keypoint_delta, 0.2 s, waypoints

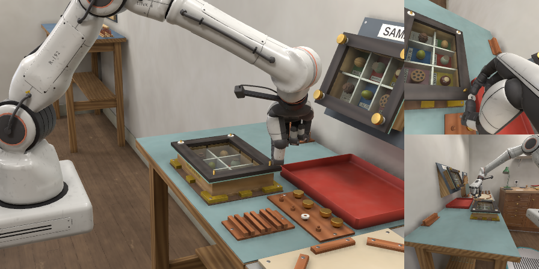R 187 469 1133, 0 100 -1, 12 1 99, 3, tips 25 50 154, 26 83 157, 9 64 91, -14 60 82, -31 59 74. Base. Camera 555, 0 33 94, 100 -1 0

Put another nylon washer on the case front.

R492504523500500506499500497t500503499i500497499m500500500r500500500l501500500 B500500500
